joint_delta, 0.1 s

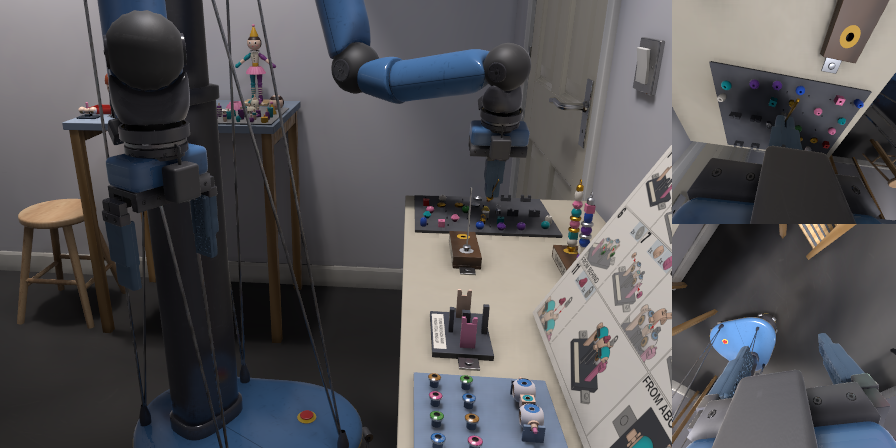R joints 34 2 113 0 -114 -34, 373 -410 132, 0 0 -100, 0 -100 0, 94. L joints -4 11 90 -9 -107 -58, 482 220 75, -9 16 -98, -87 -50 0, 1. Torso joints 806. Base. Camera 887 -777 403, -57 74 -36, 80 61 -1

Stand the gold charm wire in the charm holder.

L500459572630554536499 B500500500
